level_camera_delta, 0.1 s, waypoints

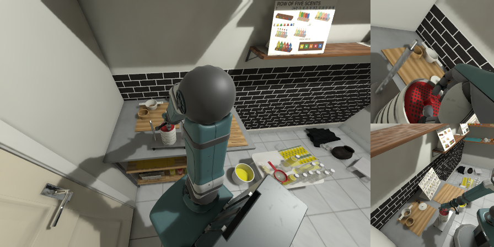R -113 600 507, -3 100 6, -36 -7 93, 13, tips 18 27 107, 17 67 107, 7 43 70. Base. Head -39 49. Camera 1598, 0 75 66, 100 0 0

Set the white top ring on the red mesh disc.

R501462500501499499499t500501500i500501499m500501504 B501500500 E502501
